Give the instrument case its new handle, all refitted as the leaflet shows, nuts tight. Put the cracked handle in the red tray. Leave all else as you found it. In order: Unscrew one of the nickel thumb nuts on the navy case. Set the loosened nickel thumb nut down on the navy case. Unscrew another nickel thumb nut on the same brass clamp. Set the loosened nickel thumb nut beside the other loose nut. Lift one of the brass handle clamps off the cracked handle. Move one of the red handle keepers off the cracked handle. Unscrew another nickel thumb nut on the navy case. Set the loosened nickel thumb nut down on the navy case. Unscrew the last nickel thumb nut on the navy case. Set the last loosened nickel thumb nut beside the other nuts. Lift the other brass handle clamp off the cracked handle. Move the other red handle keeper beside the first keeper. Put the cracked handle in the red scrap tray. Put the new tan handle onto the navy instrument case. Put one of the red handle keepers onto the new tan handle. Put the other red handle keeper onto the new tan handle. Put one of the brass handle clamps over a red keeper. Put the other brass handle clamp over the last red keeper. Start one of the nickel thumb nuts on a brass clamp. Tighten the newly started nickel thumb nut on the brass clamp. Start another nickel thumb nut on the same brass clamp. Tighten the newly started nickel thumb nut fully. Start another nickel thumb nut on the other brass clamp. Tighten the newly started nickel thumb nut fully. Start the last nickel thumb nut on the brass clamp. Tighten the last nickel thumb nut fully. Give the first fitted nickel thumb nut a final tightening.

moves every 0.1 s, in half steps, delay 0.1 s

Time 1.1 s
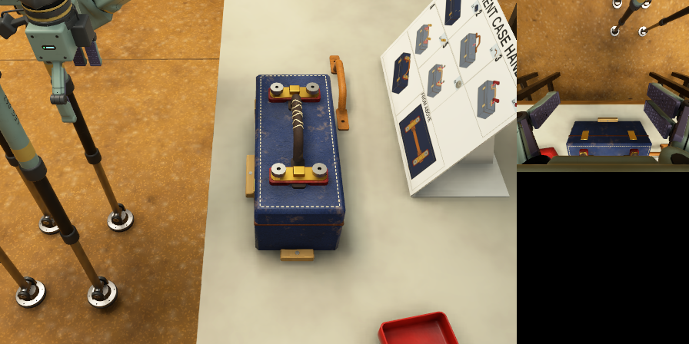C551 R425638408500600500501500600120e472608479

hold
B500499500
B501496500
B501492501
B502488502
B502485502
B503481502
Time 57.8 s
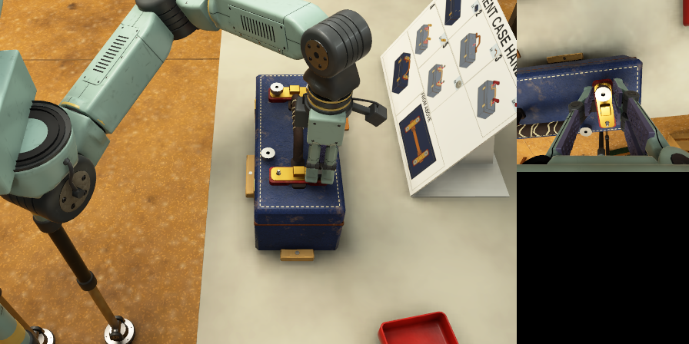C551 R522662389500600500486500401030e459625449

hold
R500500500500470500488
R500500500500438500500
R500500500500414500500
R498500499500400500500
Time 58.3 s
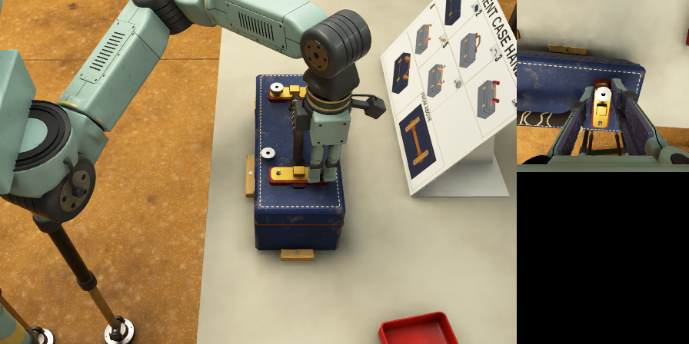C551 R522662389500600500515500401023e458622449

R500500500500406500500
R500500500500430500507e493486496
R500500500500486500500
R500500500500542500500
R500500500500582500500
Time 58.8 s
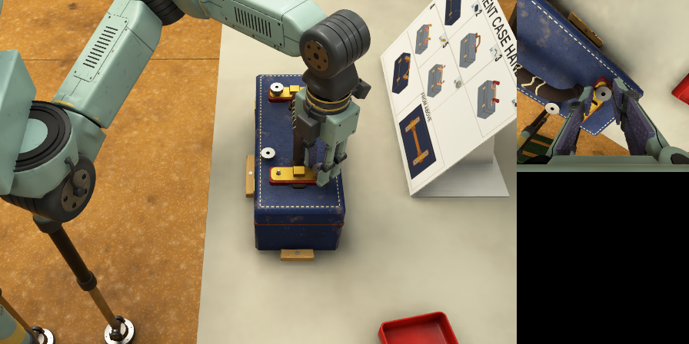C551 R522662389500600500561500421030e455617448

R500500500502600501500
R502500501500594500500
R502500501500570500487
R500500500500514500500e498494499
R500500500500458500500
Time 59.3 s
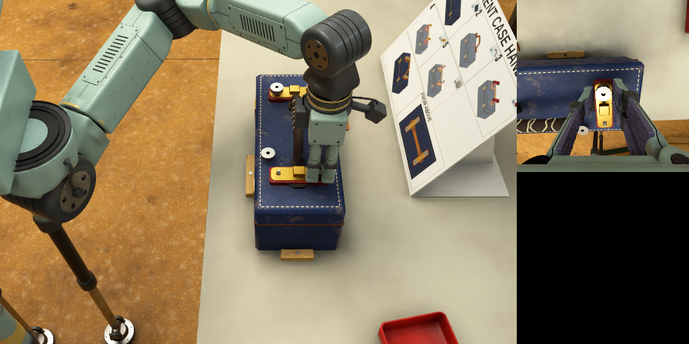C551 R522662389500600500493500400027e459625449

R500500500500416500500
R500500500500398500500
R500500500502404501500e484466491
R500500500502430501510e500500500
R500500500500486500507
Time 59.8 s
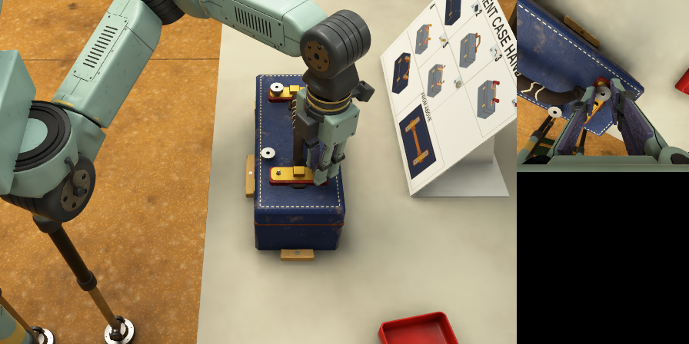C551 R522662388500600500562500422023e455617447

R502500501500542500500e515530507
R499500502502582501500
R500500500500600500500
R500502500500592500500e510520503
R502500501500570500488e498496499
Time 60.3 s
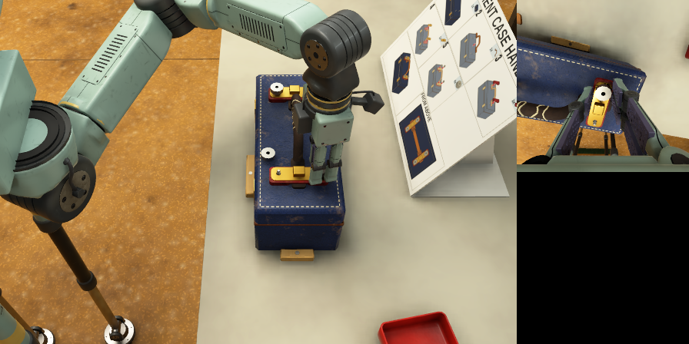C551 R522662389500600500514500401030e459624449

R500500500500516500500
R500500500500456500500
R500500500500416500500
R500500500500400500500
R500500500502406501494
